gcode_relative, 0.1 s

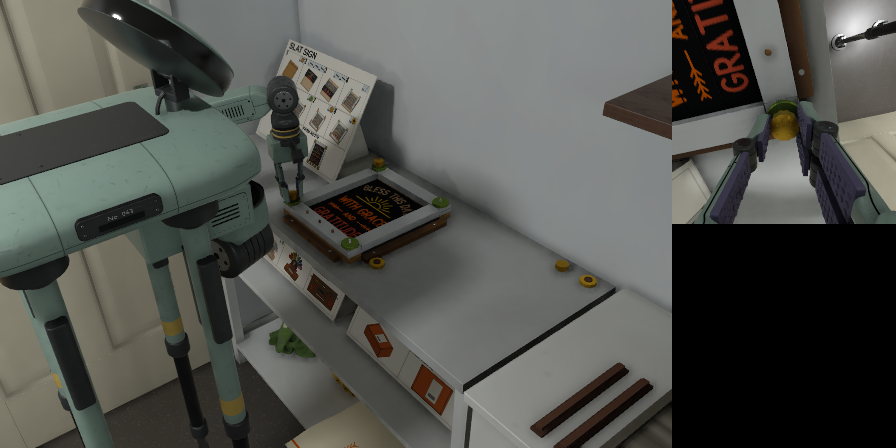R 476 205 68, 0 0 -100, -97 24 0, 25. Base. Camera -186 -972 848, 46 70 -55, 81 -58 -5

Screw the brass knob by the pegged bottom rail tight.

G91 G1 X0.0 Y0.0 Z0.0 A0.0 B0.0 C-11.8 S16.7
